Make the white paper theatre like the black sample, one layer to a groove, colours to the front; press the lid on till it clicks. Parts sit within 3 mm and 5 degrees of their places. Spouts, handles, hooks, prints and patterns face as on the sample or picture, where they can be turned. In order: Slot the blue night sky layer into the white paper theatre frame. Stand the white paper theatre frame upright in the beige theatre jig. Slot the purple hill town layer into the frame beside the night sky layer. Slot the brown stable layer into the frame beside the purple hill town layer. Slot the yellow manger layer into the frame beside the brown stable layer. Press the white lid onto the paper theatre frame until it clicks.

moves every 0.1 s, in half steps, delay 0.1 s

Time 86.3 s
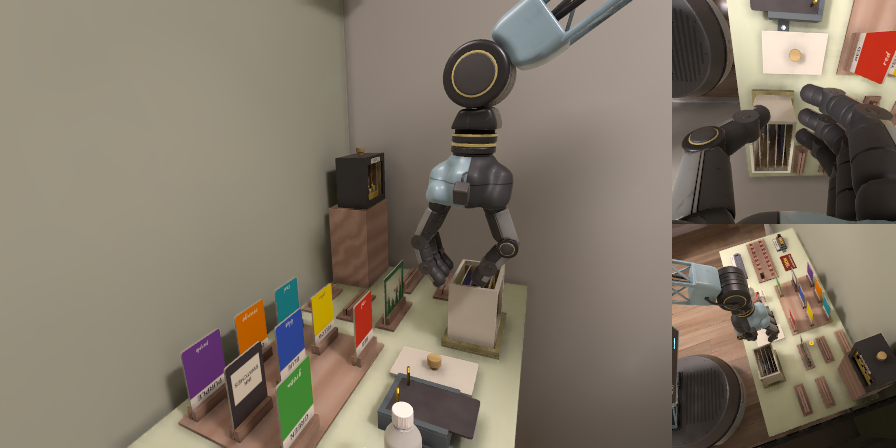C515 R542557375495600503412495548034t500470676i530527678m500528678r470528678e631431325

R454572464
R475580480
R492576493
R500558500
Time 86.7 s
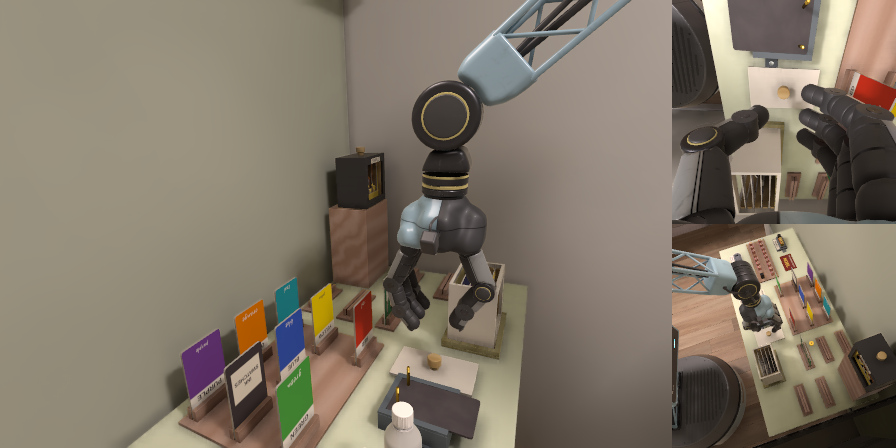C515 R534570369497600502412496548035t500470676i530528678m500528678r470528678e622434329

R500538500
R502518499
hold
hold
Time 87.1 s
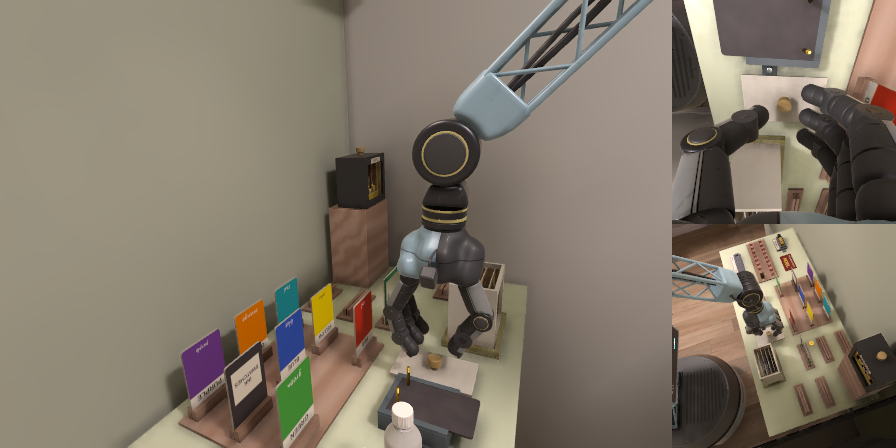C515 R534579368496600502412496548035t500470676i530528678m500528678r470528678e618436331

hold
hold
R500516500t500502500i500498500m500498500r500498500
R501532502t500503499
R501538502t500507498i500497499m500496499r500497499
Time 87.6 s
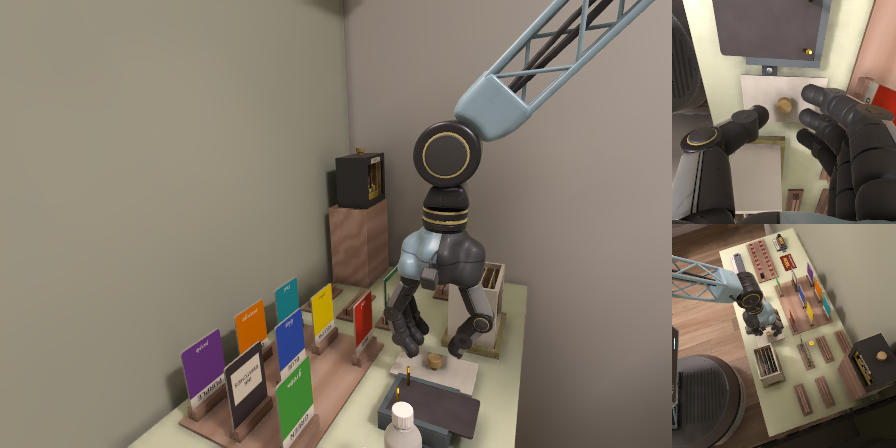C515 R534580368496600502412495548035t500470676i530528678m500528678r470528678e617436332

R501530502t500502500i500499500m500499500r500499500
R500518500m500499500r500499500
hold
Rt500499500
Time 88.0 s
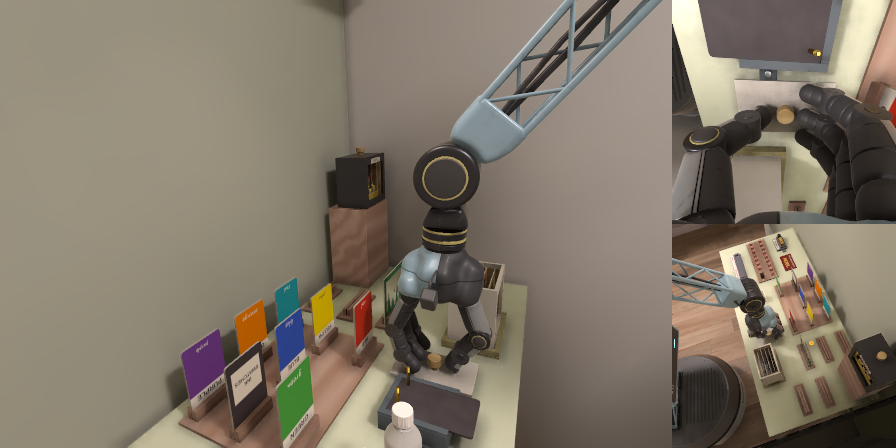C515 R534586369496600502412496548029t500473676i530526678m500526678r470526678e613438334

Rt500502500i500498500m500498500r500499500
Rt500505500i500495500m500495500r500495500
Ri500495500m500495500
Rt500505500i500495500m500495500r500495500
Rt500505500i500495500m500495500r500495500
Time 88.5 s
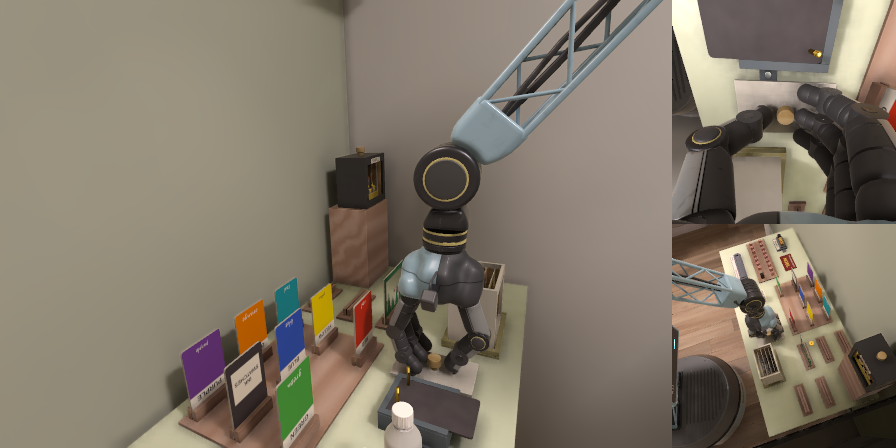C515 R534586369496600502412495548023t500476676i530522678m500522678r470523678e614438334

Rt500505500i500495500m500501500r500495500
Rt500501500i500495500m500501500r500495500
Rt500499500i500495500r500495500
Ri500495500r500495500
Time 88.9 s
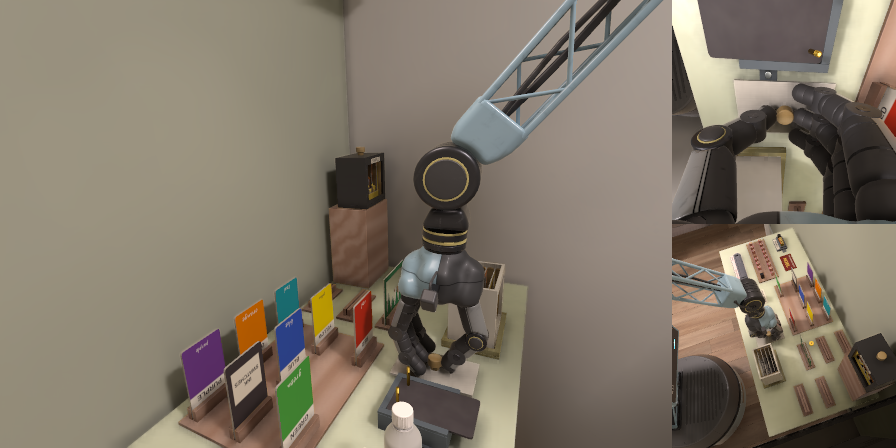C515 R534586369496600502412495548019t500480676i530517678m500522679r470517678e614438334

Ri500495500r500495500
Ri500495500r500495500
Ri500495500r500495500
Ri500495500r500495500
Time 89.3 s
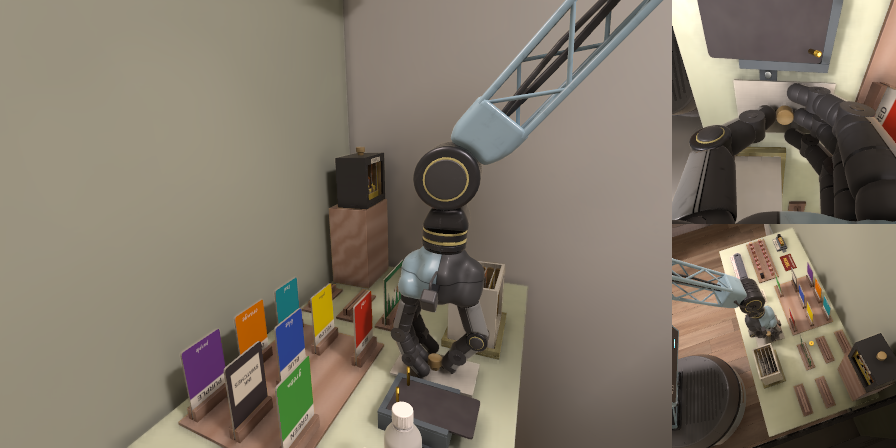C515 R534586369496600502412495548020t500478676i530511678m500522678r470512678e614438334

Rt500506498i500498499m500496499r500498499
Rt500502500i500498500m500498500r500499500
Rt500505500m500495500r500499500
Rt500503499i500498500m500497499r500498500
Rt500508497i500496498m500495498r500496498
Rt500512495i500494497m500493497r500494497
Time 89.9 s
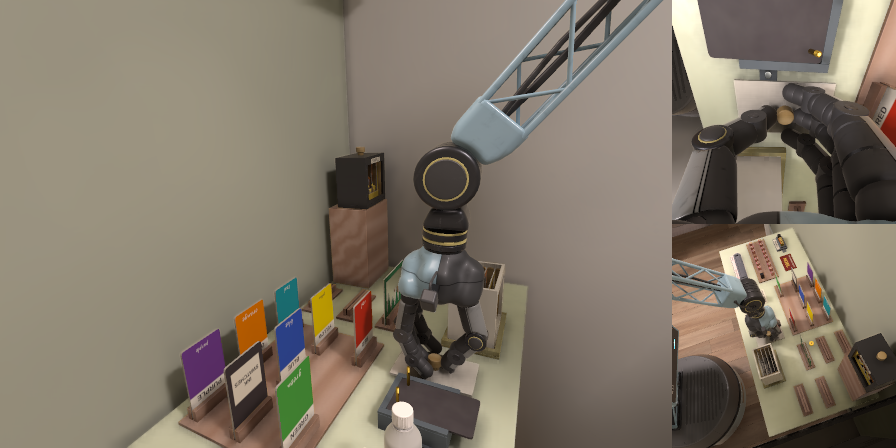C515 R534586369496600502412495548017t500480676i530507678m500521679r470507678e614438334

Rt500511495m500492497
Ri500496499m500490497r500496499
hold
hold
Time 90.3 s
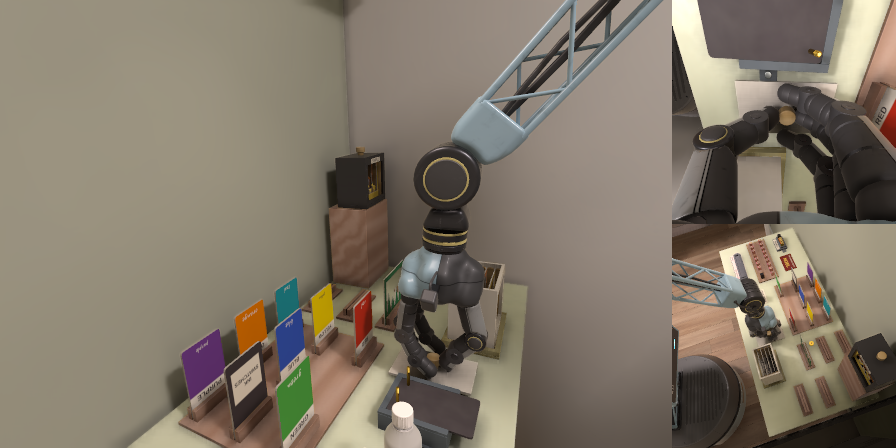C515 R534586369496600502412495548016t500483675i530501676m500522678r470501675e614438334

R500480500m500489497
R500458500t500509497
R500432500
R501416502t500508497m500487496
